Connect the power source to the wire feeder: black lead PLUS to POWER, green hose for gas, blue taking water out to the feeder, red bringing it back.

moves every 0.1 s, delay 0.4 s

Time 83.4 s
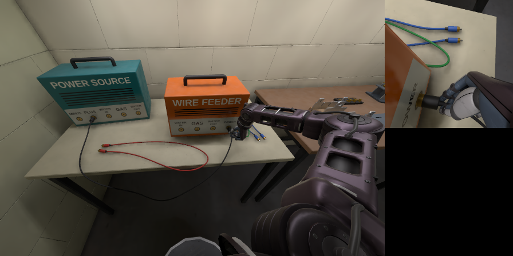C542 R550620373444571542570568479004t512530605i522546606m505548605r491535550l482534544e589551304 E472543

Rr500500501l500500501
Rt500501500l500500501
R500498499l500500501
R502492496500499500500
R505487493500497499500l501500501
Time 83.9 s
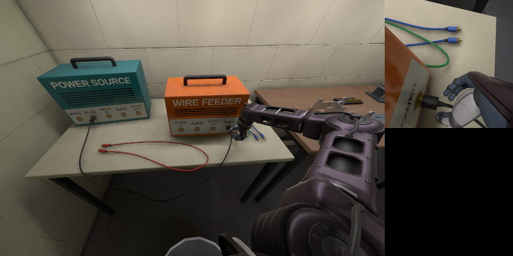C542 R550620373444571542570568479029t513519604i520560605m505560605r491534555l482534547e589551304 E472543

R508485492499493498500
R510486493498489496500
R510490494497484494500
R511493495497479492500l500499501
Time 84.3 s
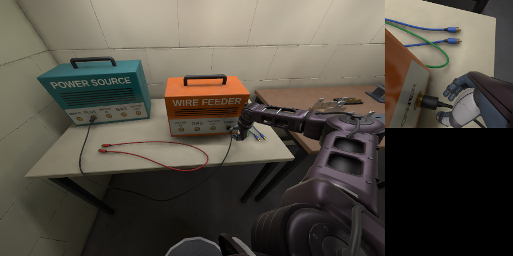C542 R551619373444571542570568479027t513519604i520560605m505559605r491534555l481534548e589551303 E472543

R511497496497475490500
R511498497498473489500
R510499498498472488500
R510499499499472488500
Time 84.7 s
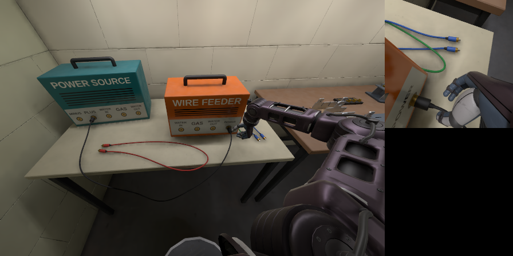C542 R555614370442575531576564488027t513519604i520560605m505559605r492534556l482534549e592551300 E472543

R510500501500472488500
R510499502502472488500
R509499502503472488500
R509499501503473489500
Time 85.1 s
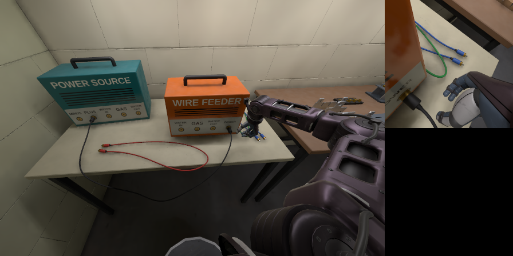C542 R560613368447584508584552516027t513519604i520560605m505559605r492534556l482533550e592551300 E472543

R509499500504472489500
R510499501506472489500
R510499502507473490500
R509500504508473490500
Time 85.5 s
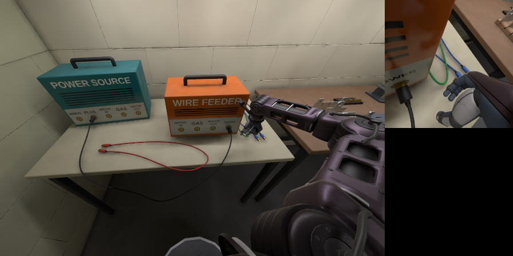C542 R565613368463592491578537550027t513519604i520560605m505559605r492534556l482533550e592551299 E472543

R509501506508473491500
R509502508508474492500
R508502510508478494500
R506501509507482496500
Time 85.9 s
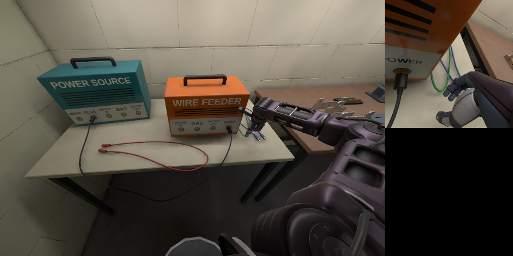C542 R570613369482597487557521579027t513519604i520560605m505559605r492534556l482533550e595552296 E472543

R504501507506487497500
R502500504504492498500
R500500502502496499500
hold
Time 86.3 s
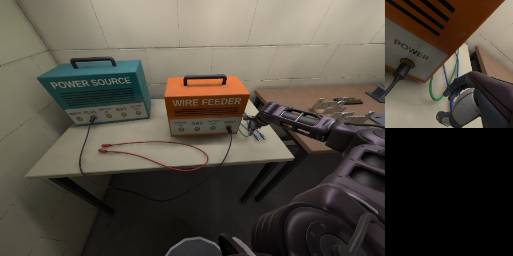C542 R574614372497600494527507596027t513519604i520560605m505559605r492534556l482533550e597552292 E472543

hold
hold
hold
hold
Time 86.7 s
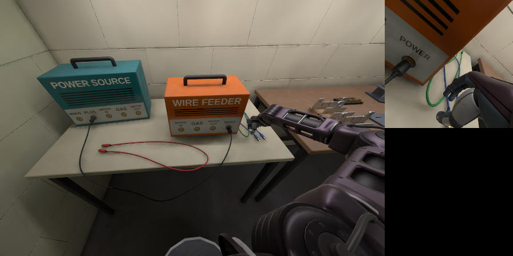C542 R576615375501600500513500599027t513519604i520560605m505559605r492534556l482533550e597552291 E472543

R498500500
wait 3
R498509502t500502500i500499500m500499500
R497520505t500509498i500496499m500496499r500500499l500500499
R496528506t500505499i500498499m500498499l501500500
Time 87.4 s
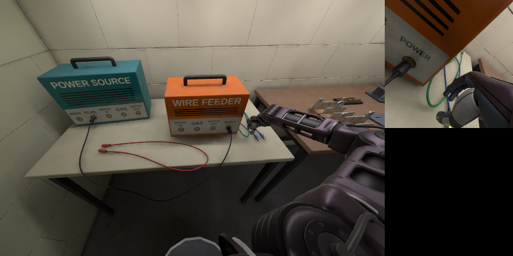C542 R575615375501600500513500599027t513519604i520560605m505559605r492534556l482533550e597552291 E472543

R496530506t501511497i499494499m500494498r500500498l500501498
R497526504500500501500t500496501i500501501m500501501r500500501l500500501
R499521502r500500501l500500501
R499515500
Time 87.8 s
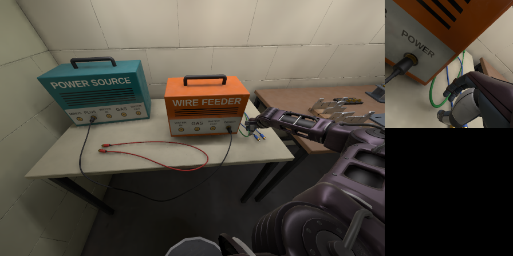C542 R575620376501600500513500599021t513524604i520557605m505557605r492534555l482533550e596553294 E472543

R499509499
R499504499
hold
hold
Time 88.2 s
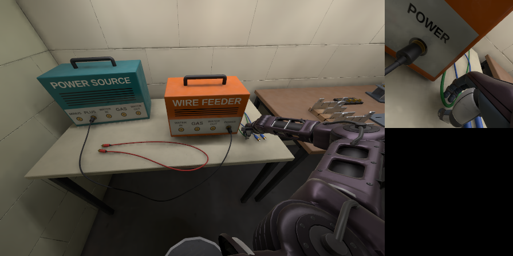C542 R574631378500600499513501599021t513523604i520557605m505557605r492534556l482533550e593554299 E472543

hold
Rt500505500i500494500m500495500
hold
Rt500505500i500494500m500494500
Rt500504500i500494500m500494500
Rt500504500i500494500m500494500
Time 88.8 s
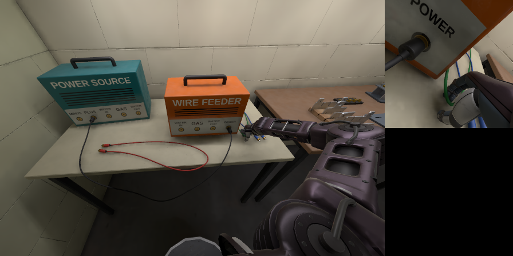C542 R574632378500600500513500599023t513521604i520558606m505558605r492534556l482533550e592554300 E472543

Rt500504500i500493500m500494500
Rt500504500i500493499m500494499
Rt500504500i500493499m500494500
Rt500504500i500494499m500494500
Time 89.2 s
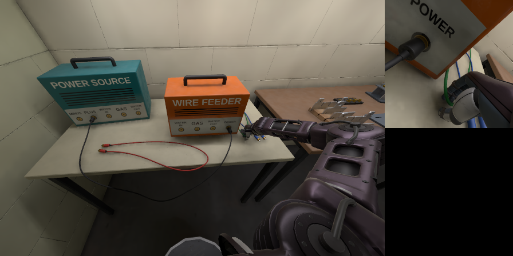C542 R574632378500600500513500599012t513527604i520551606m505551606r492534556l482533550e592554300 E472543

Rt500504500i500495499m500495500
Rt500505500m500495500
Rt500506500
Rt500507499
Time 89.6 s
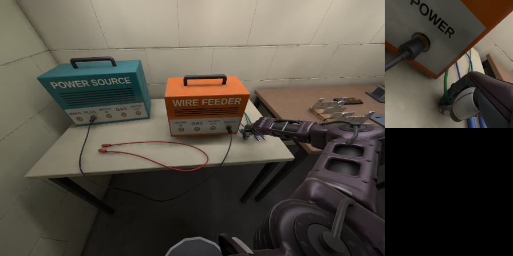C542 R574632378500600500513500599001t513531604i520544606m505545605r492534556l482533550e592554300 E472543

Ri498497499m499497498
R501496497t501512496i497494498m499494497r500500498l500500499
R503490492501499500500t501518493i496491496m499492495l501500498
R506482487t502519492m499492495r500500497
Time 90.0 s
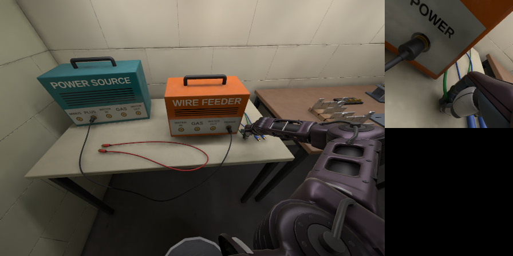C542 R574632378500600500513500599000t513533606i521540605m506539606r492534556l482533550e592554300 E472543

R508477482500499500500l501500498
R509474479500498500500r500500498l501500498
R510472477r500500498l500500498
R510470476500498500500r500500498l500500498
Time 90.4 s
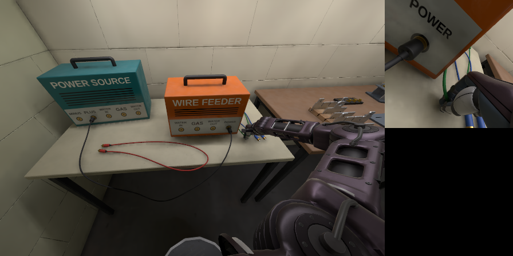C542 R574631377500600500513500599000t513534606i520540605m505538606r492534555l482533550e593554298 E472543

R510470474t502515494r500500498l500500498e514500464
R510470472500499500500r500500498e512502465
R510470471500499500500r500500498l500501498e510502465
R510469471r500501498e508500466
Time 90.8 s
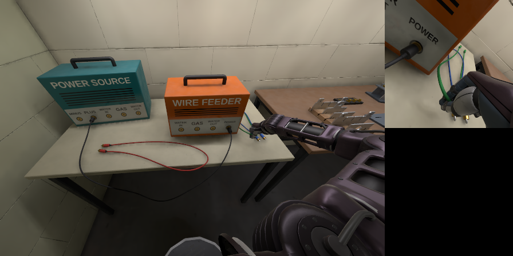C542 R578620369500600501511499599000t512537604i520539605m504537605r492534552l483533547e600552286 E472543

R510469470500498500500e506501466
R510471471r500501499l500501499
R509474474r500501499
R507479480499499500500
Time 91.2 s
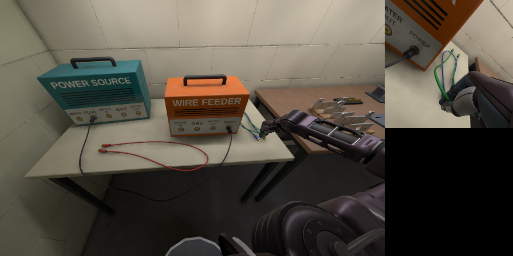C542 R583608358500600501509499600000t513537604i520539605m504538605r492533550l482533545e605553272 E472543

R504485487l500501499
R502492493r499501499
R500497497
hold
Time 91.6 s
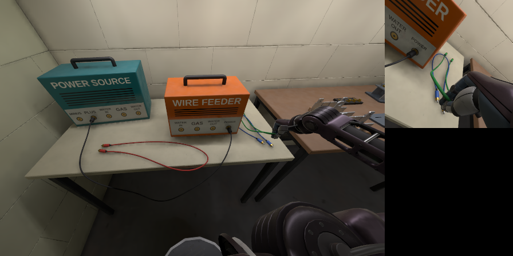C542 R587596346500600502507498600000t513537604i520539605m504538605r492535548l482534543e607553258 E472543

hold
hold
hold
hold
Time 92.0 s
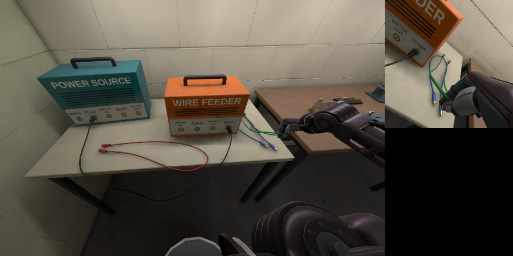C542 R589592342500600501506499600000t513537604i520539605m504537605r491536547l482535543e607552254 E472543

R499499501
hold
R499500501
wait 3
R498488507502499500500
R497475515503499499500
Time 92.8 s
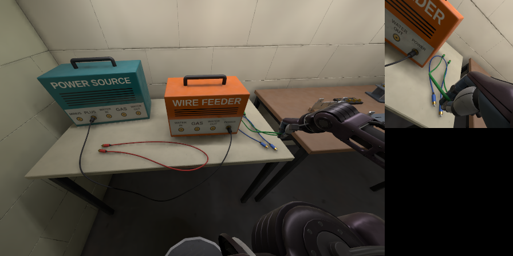C542 R589592343500600501506499600000t513537604i520539605m504537605r491536547l482535542e607552254 E472543

R497465522505498499500
R496460525505498500500e498500524
R496455528506497500500
R496451530507497500500
R496452530508498499500
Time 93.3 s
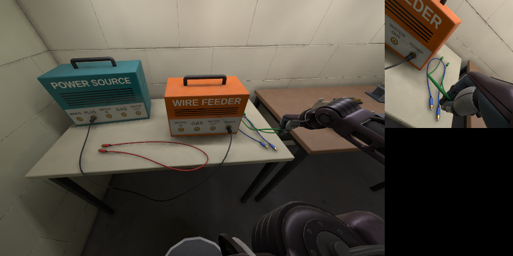C542 R589588346500600503506497600000t513537604i520539605m504537605r491536547l482535542e607551257 E472543

R496453531508498499500
R496456532508497500500
R497458532508497500500
R497460533508498500500
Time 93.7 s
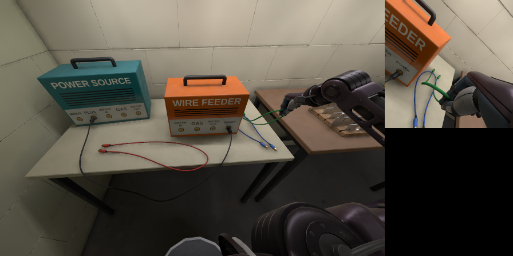C542 R588570357500599511502489599000t513537604i520539605m504537605r491536547l482535542e606550268 E472543

R497462533508498500500
R497463533509498500500
R498462532509498500500
R498463529508498500500
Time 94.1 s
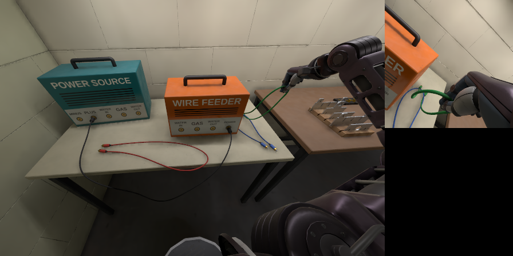C542 R587552370499598522498478598000t513538604i520539605m504537605r491536547l482535542e602548282 E472543

R498463525508498500500
R499464516507498499500
R500464507506498499500
R501465497505497500500
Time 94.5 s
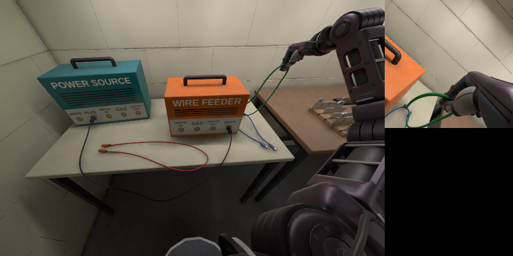C542 R587536384498595532495468594000t513538604i520540605m504537605r491536547l482535542e594545297 E472543

R502466490504497500500e493481501
R502467487503497500500e498477494
R502467486503497500500e500474490
R502470487503498500500e499477491
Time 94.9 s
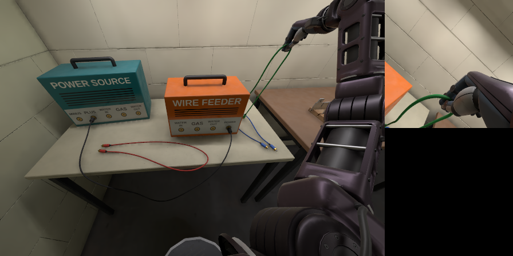C542 R587522392496591540492459591000t513538604i520539605m504537605r491536547l482535542e585538307 E472543

R501476489502498500500e498481493
R500483492e497486495
R500488494501499500500e499490496
hold
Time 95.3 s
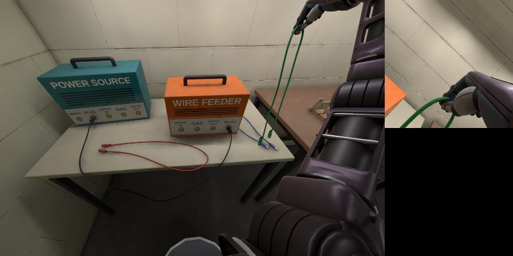C542 R587508388494589544488455589000t513538604i520539605m504537605r491536547l482535542e583529306 E472543

R499497498
hold
hold
hold
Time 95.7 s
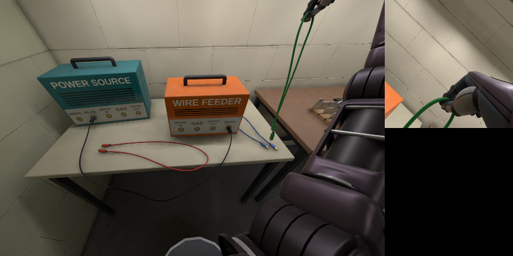C542 R588500385493588546486453587000t513538604i520539605m504537605r491536547l482535542e582523304 E472543

hold
R498500498
hold
hold
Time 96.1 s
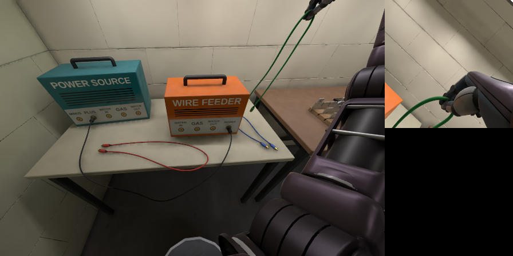C542 R588500385493588546486453587000t513538604i520539605m504537605r491536547l482535542e582522303 E472543

hold
hold
hold
hold
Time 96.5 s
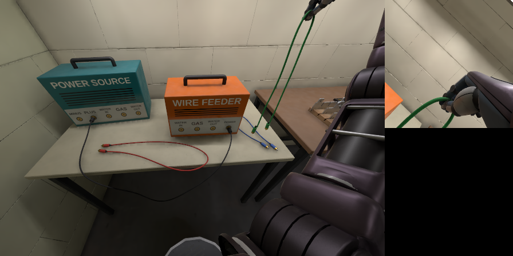C542 R588500384493588546486453587000t513538604i520539605m504537605r491536547l482535542e582523303 E472543

hold
hold
hold
hold
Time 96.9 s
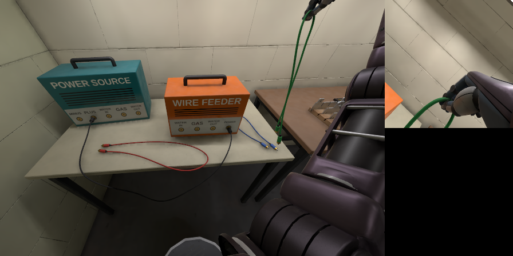C542 R588500384493588546486453587000t513538604i520539605m504537605r491536547l482535542e582523303 E472543

hold
hold
hold
hold
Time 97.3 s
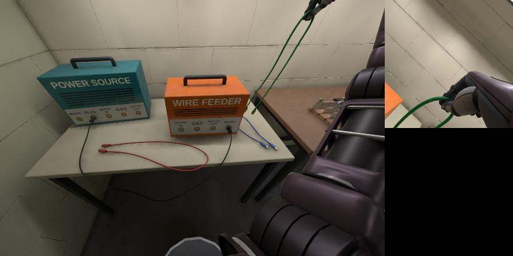C542 R588500384493588546486453587000t513538604i520539605m504537605r491536547l482535542e582523303 E472543

hold
hold
hold
hold
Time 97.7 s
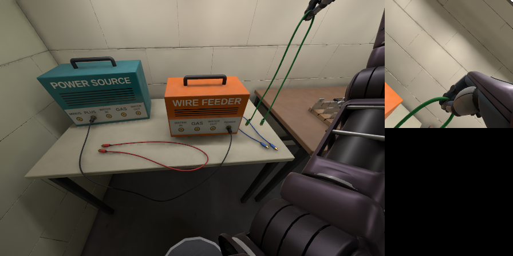C542 R588500384493588546486453587000t513538604i520539605m504537605r491536547l482535542e582523303 E472543

hold
hold
hold
hold
